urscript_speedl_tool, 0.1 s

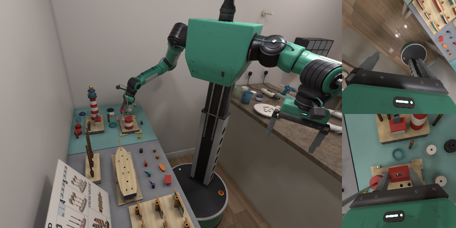R -298 654 1149, -39 91 -15, -36 0 93, 55. L 394 331 452, 0 100 0, -82 0 57, 110. Base. Camera 782, 4 50 86, 100 -7 0

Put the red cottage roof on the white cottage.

speedl(in_tool([-0.006, -0.002, 0.011, 0.00, 0.00, 0.00]), a=5) # right
rq_move(142) # right
speedl(in_tool([0.000, 0.000, 0.000, 0.00, 0.00, 0.00]), a=5) # left
rq_move(0) # left
set_base([0.000, 0.000, 0.00])
